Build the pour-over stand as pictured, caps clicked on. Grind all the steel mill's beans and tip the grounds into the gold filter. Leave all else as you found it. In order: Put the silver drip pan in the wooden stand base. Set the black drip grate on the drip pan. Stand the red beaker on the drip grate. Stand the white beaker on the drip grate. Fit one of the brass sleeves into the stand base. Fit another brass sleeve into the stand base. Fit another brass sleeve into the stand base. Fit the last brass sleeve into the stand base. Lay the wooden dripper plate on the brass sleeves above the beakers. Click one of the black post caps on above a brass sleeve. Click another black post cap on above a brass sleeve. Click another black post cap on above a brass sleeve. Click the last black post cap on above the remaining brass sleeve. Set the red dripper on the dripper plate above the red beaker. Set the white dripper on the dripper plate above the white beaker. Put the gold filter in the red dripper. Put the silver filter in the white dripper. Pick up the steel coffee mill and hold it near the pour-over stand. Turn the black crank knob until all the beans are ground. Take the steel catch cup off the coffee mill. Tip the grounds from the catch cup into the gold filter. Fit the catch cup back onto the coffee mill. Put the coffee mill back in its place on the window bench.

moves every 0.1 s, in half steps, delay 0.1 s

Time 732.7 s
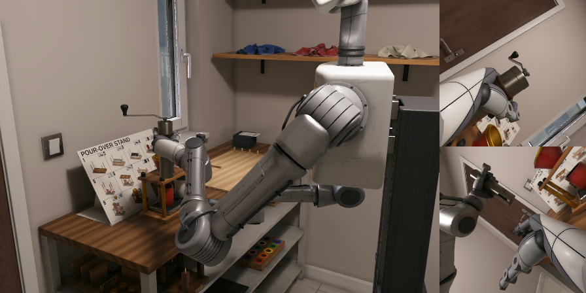C515 R490635562461485409411480541104t509490633i525607636m506613635r489613632e615627592 L457573600495481598598516508000t518459621i522454600m506467591r491472580e490605468

R601542469e569488455 L562460572t509455477
R601544469e565486457 L553466558t510454476
R599544469e558484457 L539474543t510453475
R595542466e554482459 L526480527498500500500t509457479
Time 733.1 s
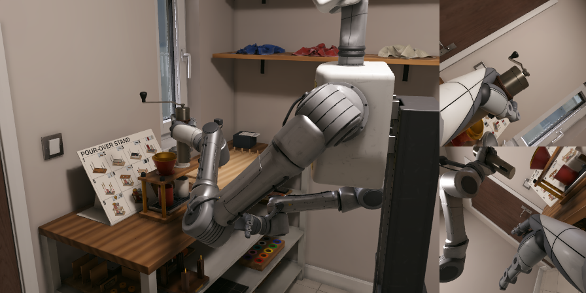C515 R513646556461485409411480541104t509490633i525607636m506613635r489613632e634624580 L470565617494481598598516509000t518459621i522454600m506467591r491472580e493603488

R591540469e547482466 L516486515t509455478
R576532475e535484474 L509492506t510454476
R558524482e524488482 Lt510453475
R539516487e514492490 L502498498t509456478
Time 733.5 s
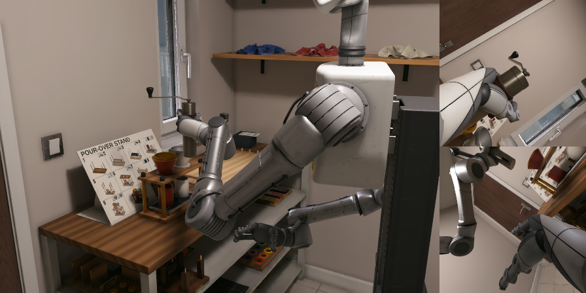C515 R529653551461485409411480541104t509490633i525607636m506613635r489613632e642620574 L473563620494481598598516509000t518459621i522454600m506467591r491472580e494602491

R524510490 Lt509455477
R512504492 Lt510454476
R505502495 Lt510453475
Lt509457479
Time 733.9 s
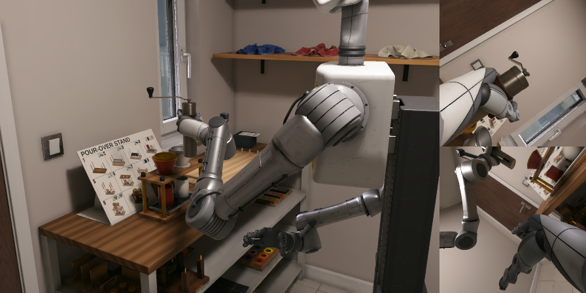C515 R535656549462485409411480541104t509490633i525607636m506613635r489613632e644619572 L473563620494482598598516509000t518459621i522454600m506467591r491472580e494602491

Lt509455478
Lt510454476
Lt510453475
Lt509456478
Lt509455477
L501496494t510454476
R499500496 L501494492t510453475
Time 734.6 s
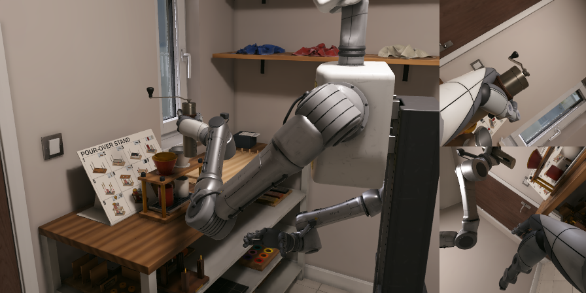C515 R535656549462485409411480541104t509490633i525607636m506613635r489613632e644619572 L473563620494482598598516509000t518459621i522454600m506467591r491472580e494602490

Lt509457479
L501496496t509455478
Lt510454476
Lt510453475
Lt509456478
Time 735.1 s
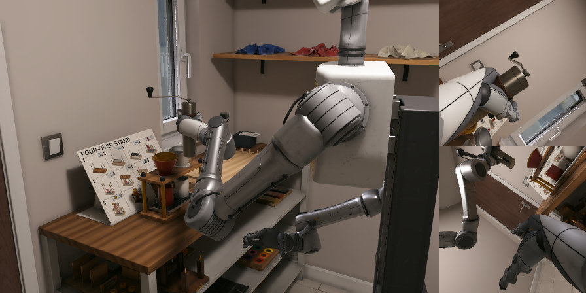C515 R535656549462485409411480541104t509490633i525607636m506613635r489613632e644619572 L473563620494482598598516509000t518459621i522454600m506467591r491472580e494602490

R503500496 L503500496t509455477
R503510496e500512500 L503508496t510454476e498510502
R500524498e500528502 L501524496t510453475e498526502
R500538498e498542502 L501538496t509457479e498538502
R500550498e494546499 L500548498t509455478i500499457e500544500
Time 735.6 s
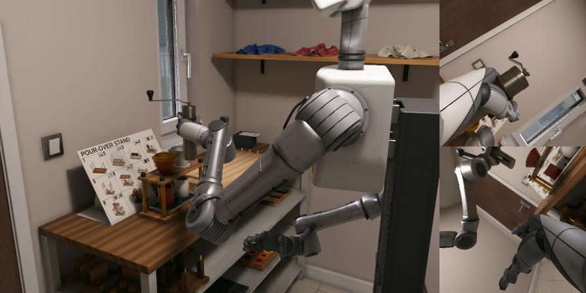C515 R535661549462485409411480541104t509490633i525607636m506613635r489613632e644624572 L473568620494482598598516509000t518459621i522454600m506467591r491472580e494607490

R500554498e492548499 L502552498t510454476e502546498
R502546498e496544501 L503544496t510453475e500542500
R503538496e500542502 L503536496t509456478e498538502
R503540496e500542500 L503536496t509455477e496538501
